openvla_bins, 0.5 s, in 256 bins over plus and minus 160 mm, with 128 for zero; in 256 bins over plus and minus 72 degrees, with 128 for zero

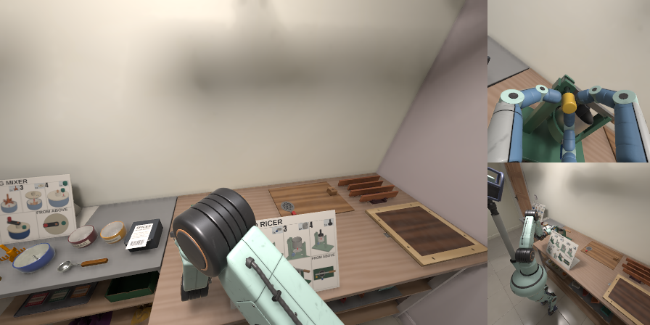R -205 229 688, -24 -51 82, 95 -28 11, 24, tips 0 -21 132, 17 11 132, -16 10 132. Base. Camera 731, 0 -85 -53

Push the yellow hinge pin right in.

132 136 114 124 126 128 206 128 101 139 152 141 140 103 142 140 128 128 128
